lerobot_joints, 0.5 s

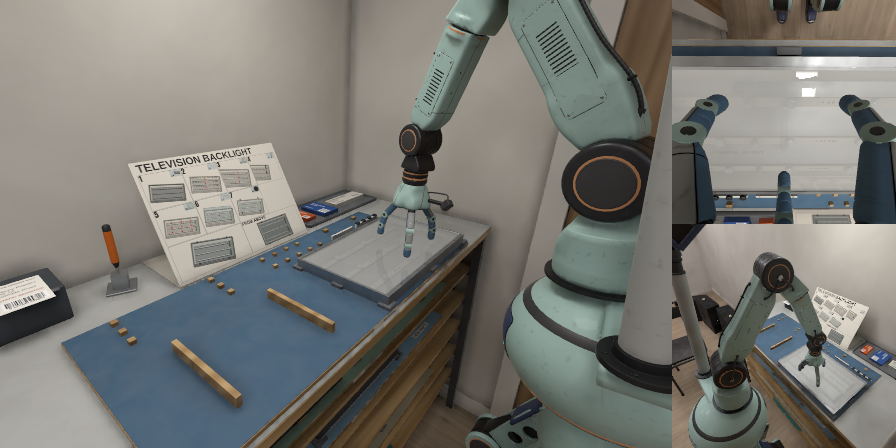R joints 14 21 129 7 21 -80, 359 -88 71, 4 0 -100, 50 86 2, 136, tips 0 -76 147, 65 38 148, -66 38 147. Torso joints 287. Base. Camera -8 674 440, 57 -73 -37, -78 -62 1
{"j1.pos": 13.7, "j2.pos": 21.5, "j3.pos": 128.7, "j4.pos": 6.7, "j5.pos": 20.8, "j6.pos": -79.6, "grip.pos": 95, "thumb_x.pos": 0.0, "thumb_y.pos": -75.8, "thumb_z.pos": 146.8, "index_x.pos": 65.4, "index_y.pos": 38.1, "index_z.pos": 147.5, "middle_x.pos": -65.6, "middle_y.pos": 38.1, "middle_z.pos": 147.3, "t1.pos": 287.3, "forward.pos": 0.0, "left.pos": 0.0, "turn_left.pos": 0.0}

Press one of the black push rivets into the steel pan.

{"j1.pos": 15.8, "j2.pos": 23.7, "j3.pos": 123.4, "j4.pos": 6.7, "j5.pos": 23.9, "j6.pos": -81.5, "grip.pos": 70, "thumb_x.pos": 0.0, "thumb_y.pos": -61.3, "thumb_z.pos": 146.8, "index_x.pos": 47.3, "index_y.pos": 27.2, "index_z.pos": 146.8, "middle_x.pos": -46.9, "middle_y.pos": 27.1, "middle_z.pos": 146.6, "t1.pos": 287.3, "forward.pos": -0.1, "left.pos": 0.1, "turn_left.pos": 0.0}
